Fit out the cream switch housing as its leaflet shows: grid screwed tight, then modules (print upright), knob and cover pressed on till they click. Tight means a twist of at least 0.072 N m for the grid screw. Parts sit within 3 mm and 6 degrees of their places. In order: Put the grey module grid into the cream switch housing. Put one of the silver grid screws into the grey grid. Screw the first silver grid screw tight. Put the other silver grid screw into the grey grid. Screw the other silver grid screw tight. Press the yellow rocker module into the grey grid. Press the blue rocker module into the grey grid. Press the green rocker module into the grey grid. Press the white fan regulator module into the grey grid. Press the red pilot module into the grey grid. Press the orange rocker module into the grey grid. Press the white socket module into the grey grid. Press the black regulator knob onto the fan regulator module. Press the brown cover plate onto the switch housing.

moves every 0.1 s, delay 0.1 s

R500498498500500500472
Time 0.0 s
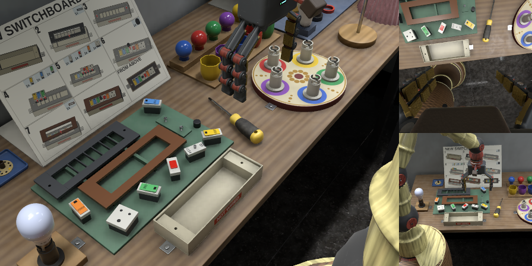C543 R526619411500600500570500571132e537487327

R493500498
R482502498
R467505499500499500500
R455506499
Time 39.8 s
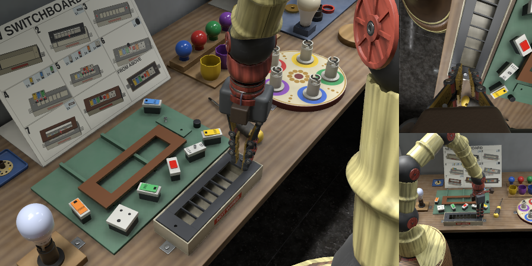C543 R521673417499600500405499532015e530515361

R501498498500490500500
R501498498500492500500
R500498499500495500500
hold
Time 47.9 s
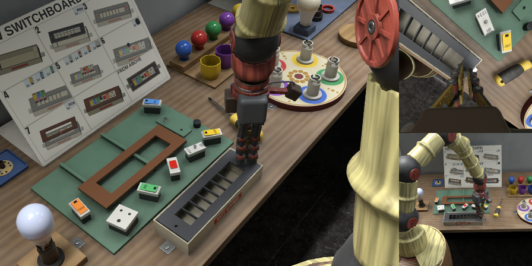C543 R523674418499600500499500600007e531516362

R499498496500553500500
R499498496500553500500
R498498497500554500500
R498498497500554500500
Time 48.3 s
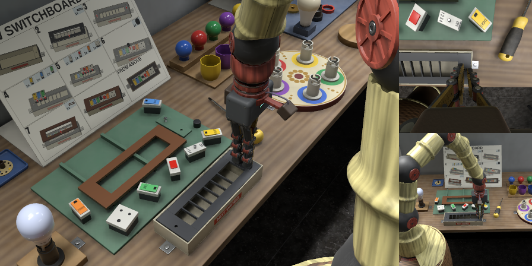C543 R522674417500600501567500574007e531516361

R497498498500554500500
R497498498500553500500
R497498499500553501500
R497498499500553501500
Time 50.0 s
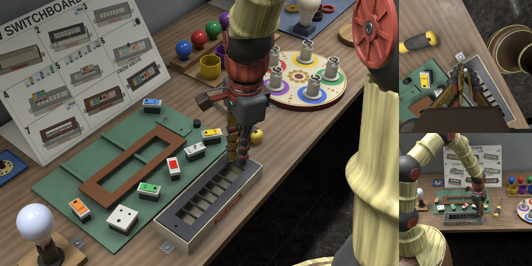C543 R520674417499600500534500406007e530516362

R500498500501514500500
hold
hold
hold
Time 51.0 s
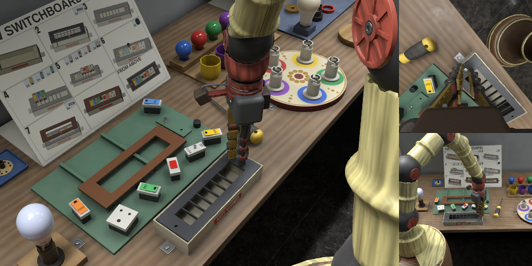C543 R520673418499600500518501402015e530516362

hold
hold
R498491501500497500500
R495486503500493500500
R489487509500485500500
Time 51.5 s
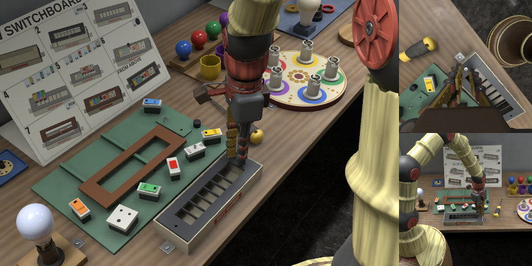C543 R519671418499600500521501402015e530515361

R484495514500477500500
R478499520500469500500
R475500523501465500500
R474499524501464500500
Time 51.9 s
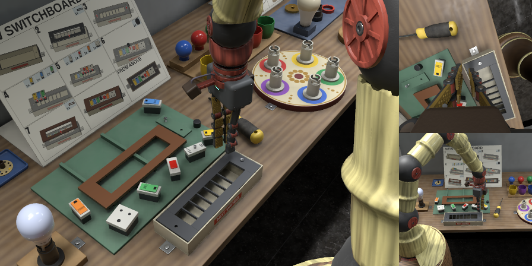C543 R512670425499600500554500416015e527516363

R474499523501463500500
R474499523500463500500
R474499524501463500500
R474499524501463501500
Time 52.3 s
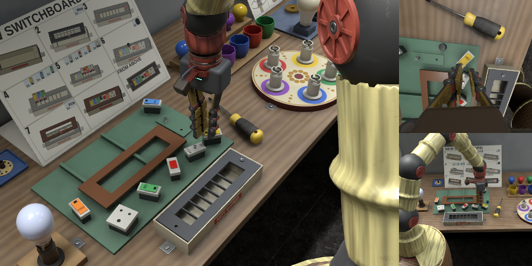C543 R501670436500600500589500454015e521521368

R474498524501463501500
R474498523500463500500
R475499523500463500500
R474499523501464500500
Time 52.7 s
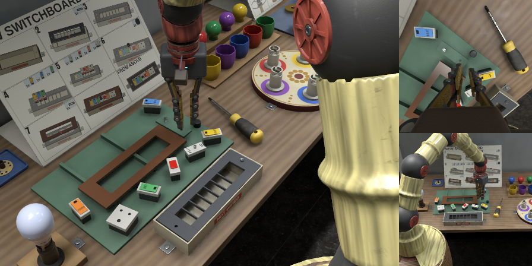C543 R490670446500600500600500506015e515527373

R475499523501464501500
R477499521501467501500
R480500518501471500500
R486506512501480500500
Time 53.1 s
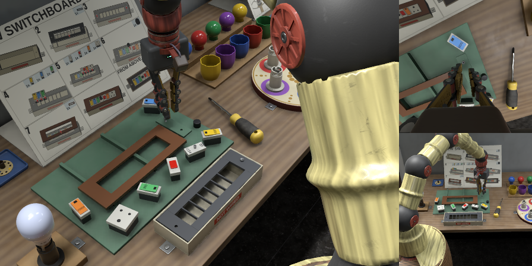C543 R480671456500600500585500552015e510535378

R492510506501489500500
R498509501
hold
R501498499500500501500
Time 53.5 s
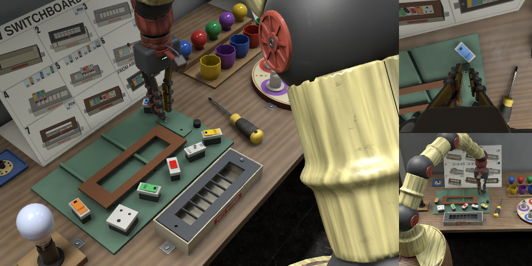C543 R477675459500600501576499564015e508540381

hold
R500498499500500500500
hold
hold
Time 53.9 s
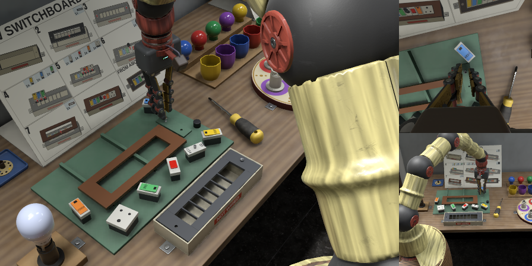C543 R477674459500600500576500565015e508540381

R500502498
R500506498
R500509498
R500507499
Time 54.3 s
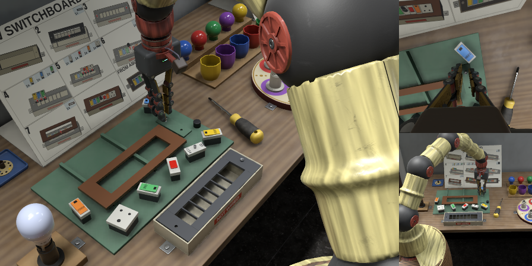C543 R477676459500600500576500564015e508541382

R500503499
hold
hold
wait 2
R501499499500500500492
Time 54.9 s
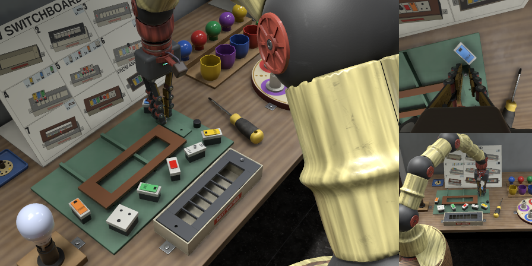C543 R477678459500600500576500564015e507542382

R501500498
R501500498
hold
R500498499
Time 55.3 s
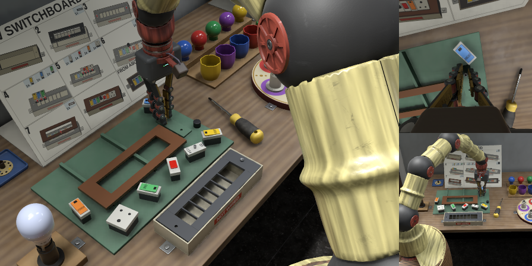C543 R478679459500600500576500564009e507543382

hold
hold
R500498499500500500497
hold
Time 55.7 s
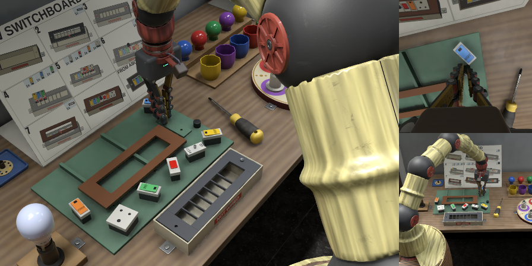C543 R478679459500600500576500564008e507543382

hold
R500486498
R501474496500498500500
R501467489501490500500
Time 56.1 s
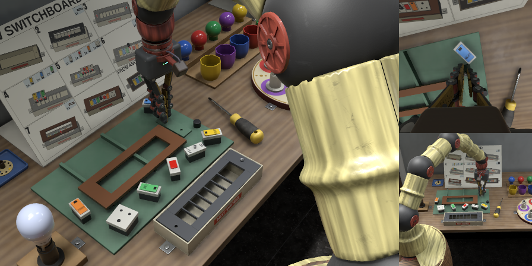C543 R477676459500600500576500565007e507542382

R503472477500481500500
R504481467500472500500
R505491461500466500500
R506498457500462500500
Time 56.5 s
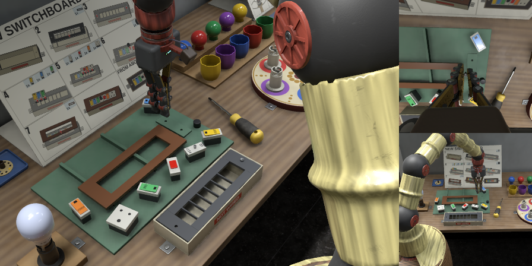C543 R479667449499600501553499585007e509530375

R506499457500461500500
R506498457499461499500
R506498457499461499500
R505498457499461500500
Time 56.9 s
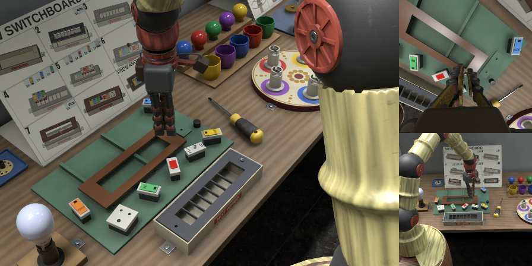C543 R481667432500600501501499600007e510522366

R506499456500461500500
R506498456500461500500
R506498456500461500500
R506498457499462500500
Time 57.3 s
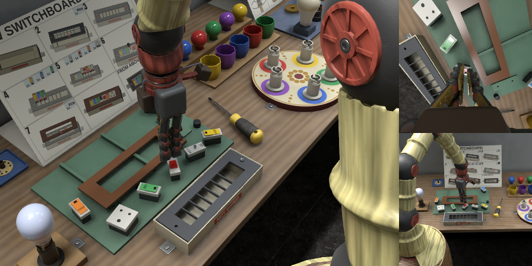C543 R483667414499600501447498585007e511515357

R506498457499462499500
R506499457499461499500
R506498457500461500500
R507498457500461500500
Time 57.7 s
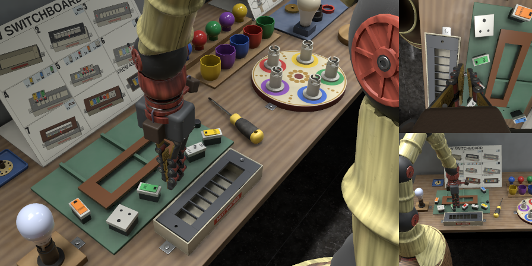C543 R485667397500600501410499544007e512510348

R506498458499462500500
R506499461499464500500
R505500466499469500500
R504505476500479500500
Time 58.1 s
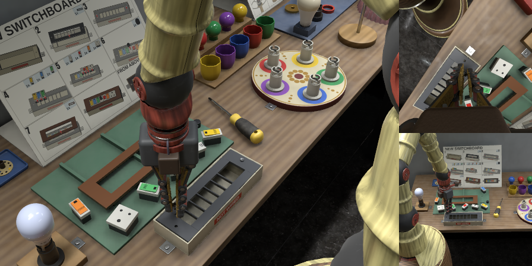C543 R487667380500600501400500493007e513505339

R502510487500488500500
R502508494499495500500
R501502499
hold
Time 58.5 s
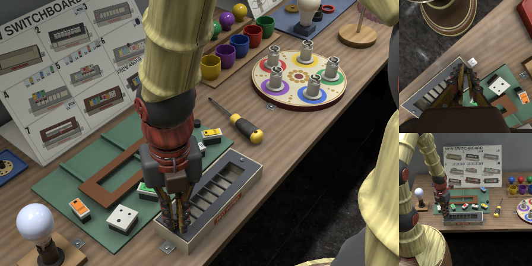C543 R487670375500600501403500477007e512506338

hold
hold
hold
R500499501
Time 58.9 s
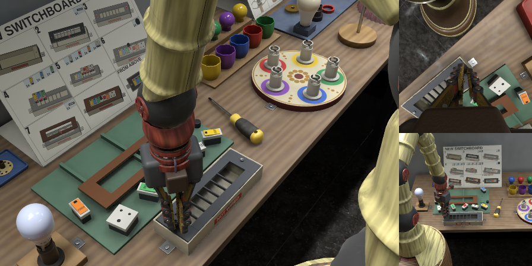C543 R487670375500600500403500477007e512506338

R501499501
hold
hold
hold
hold
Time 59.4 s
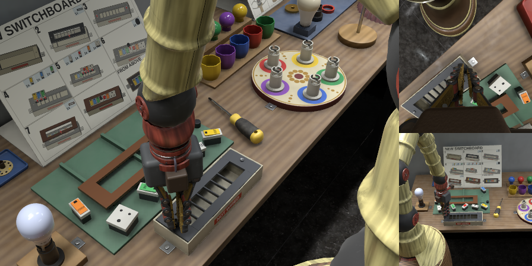C543 R487670375500600500403500477007e512506338

R500500500
R500501500
R501502500
R501502499
R501502499
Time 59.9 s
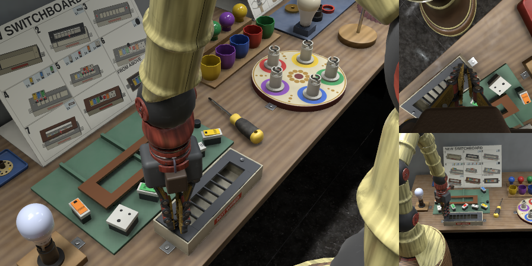C543 R487671375500600500403500477007e511507339

R501502499
R501503499
R500503499
R500502500
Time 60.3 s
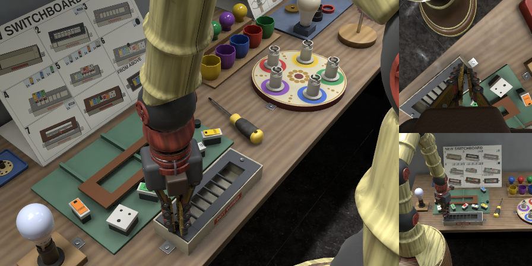C543 R487673375500600500403500477007e511508340

R501499500
hold
hold
hold
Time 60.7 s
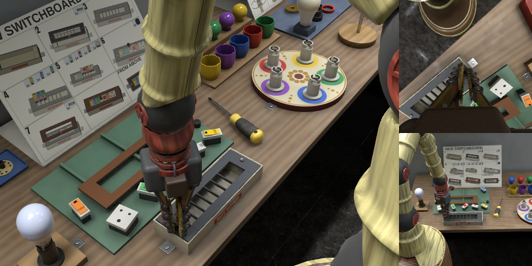C543 R487673375500600500403500477007e510508340

hold
hold
R501498500500504501500
R500498500501523501500
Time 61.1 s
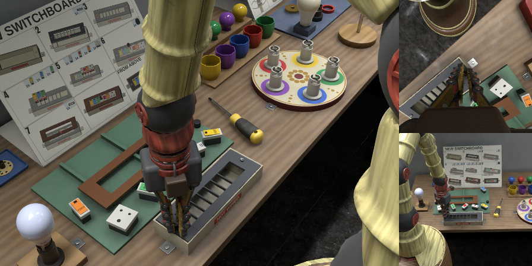C543 R487673375500600500403500477007e510508340

R499499500501543500500
R499499500500555500500
R499498501500558500500
R499499502500558500500
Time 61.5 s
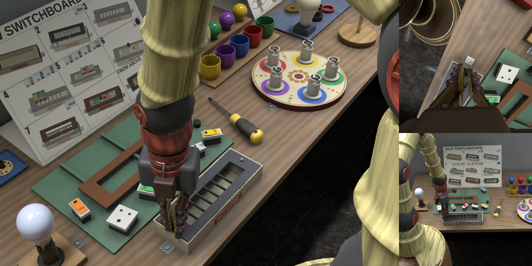C543 R486673375499600501404499528007e510508340

R500499502500558500500
R500499502500558500500
R501499503500558500500
R501499503500558500500
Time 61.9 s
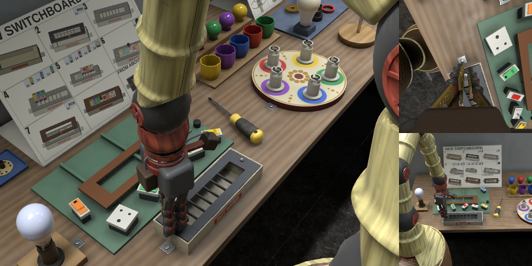C543 R485673376500600501455499589007e509508340

R502499503500558500500
R503499503500558500500
R503499502500558500500
R504499502500559500500
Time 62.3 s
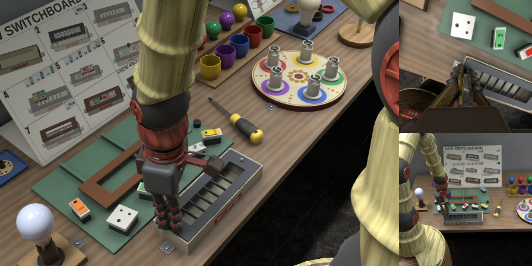C543 R485673377500600500536500593007e509509341

R504499502500558500500
R504499501500558500500
R505499500500558500500
R505499500500558500500
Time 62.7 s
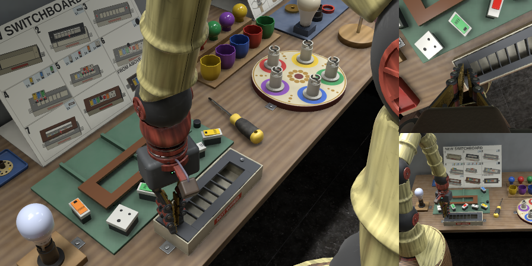C543 R486673378500600500593500537007e510509341

R505499499500558500500
R504499498500558499500
R504499498500558499500
R504499497500558500500
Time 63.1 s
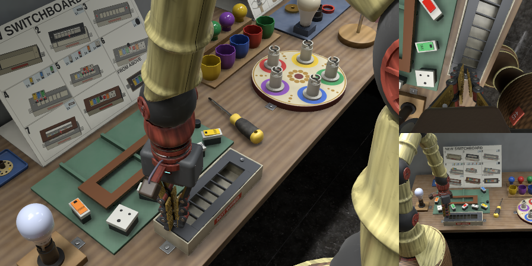C543 R487673378499600500590501456007e511509342

R503499497500558500500
R503499497499558500500
R502499497499558500500
R501499496500558500500
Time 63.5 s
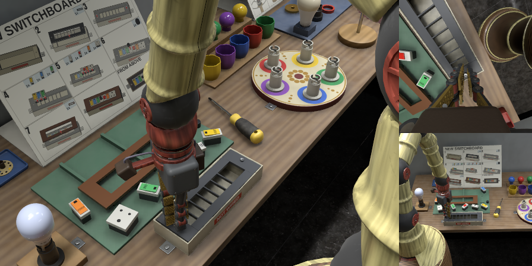C543 R488673377499600500529500404007e511508341

R501499497500556500500
R500499497500549500500
R500499498500540500507
R501498499500524500500
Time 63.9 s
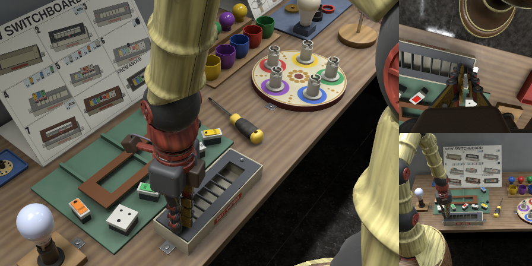C543 R488673376499600501453500412007e511508341

hold
hold
R501498500
hold
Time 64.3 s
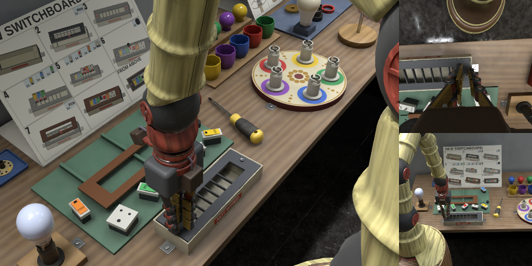C543 R488673376499600501435500424015e511508341

R500498500500496500500
R501499500500475500500
R502498501500453500500
R502498502500441500500
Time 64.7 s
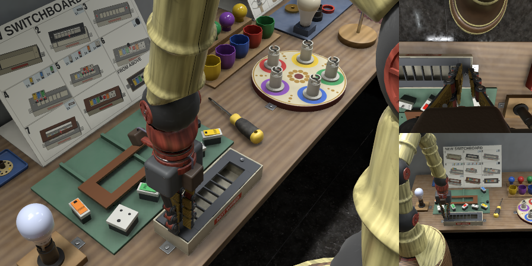C543 R488673376499600501446500416014e511508341

R501498503500439500500
R500499503500438500500
R500499503500438500500
R499499503500438500500
